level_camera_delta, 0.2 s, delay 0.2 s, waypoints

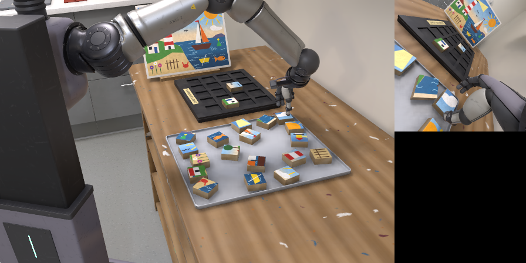R 231 559 1074, 0 100 0, -16 0 99, 52, tips 13 7 105, 20 71 106, 5 71 106, -8 34 55. Base. Camera 610, -3 51 86, 100 5 0

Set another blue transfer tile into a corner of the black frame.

R500525499500500500501t500500500i500501500m501500500r500500500 B500500501
